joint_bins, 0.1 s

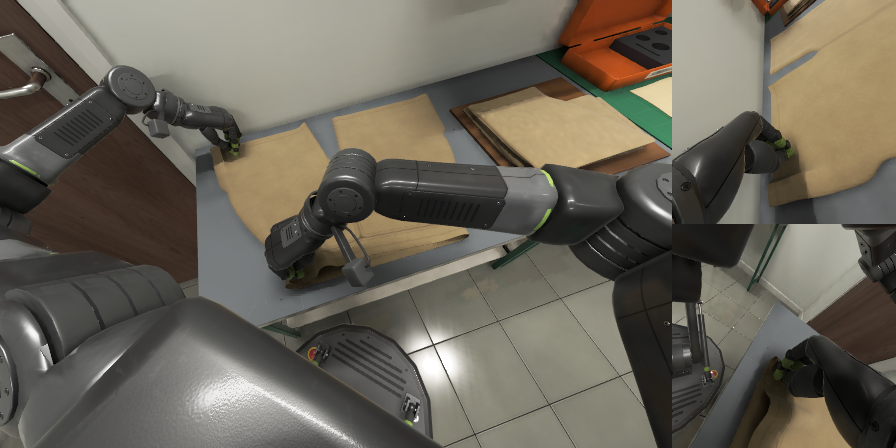R joints 93 -6 -92 102 100 -56 -29, 224 200 22, -1 1 -100, -67 74 2, 0, tips 15 62 114, 23 48 122, 4 52 123, -13 51 122, -28 53 109. L joints -46 79 56 94 108 -59 -42, 416 528 22, 1 -1 -100, -86 51 -1, 0, tips 13 -49 122, 21 -49 125, 2 -47 124, -13 -47 122, -28 -49 109. Torso joints 170. Base. Head 29 52. Camera 146 40 451, 39 29 -87, 47 -88 -8

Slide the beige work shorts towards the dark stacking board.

130 127 130 128 129 126 129 0 128 128 128 128 128 128 128 128 128 128 128 128 128 128 128 129 128 130 128 127 125 129 0 128 128 128 128 128 128 128 128 128 128 128 128 128 128 128 128 128 128 128 128 128
